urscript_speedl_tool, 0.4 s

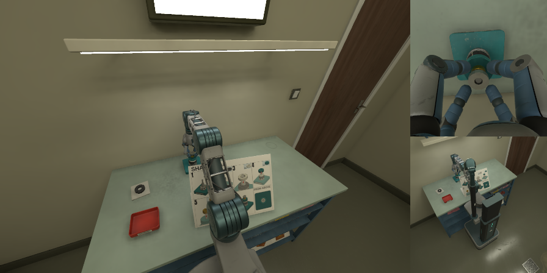R -87 596 696, 0 100 0, -86 0 51, 43, tips 0 -31 158, 31 0 157, 0 31 157, -31 0 157. Base. Camera 728, 0 56 83, 100 0 0

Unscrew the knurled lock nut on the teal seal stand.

speedl(in_tool([0.000, 0.000, 0.000, 0.00, -0.01, 2.07]), a=5)
rq_move(187)
set_thumb([0.000, 0.000, 0.000])
set_index([0.000, 0.000, 0.000])
set_middle([0.000, 0.000, 0.000])
set_ring([0.000, 0.000, 0.000])
set_base([0.000, 0.000, 0.000])
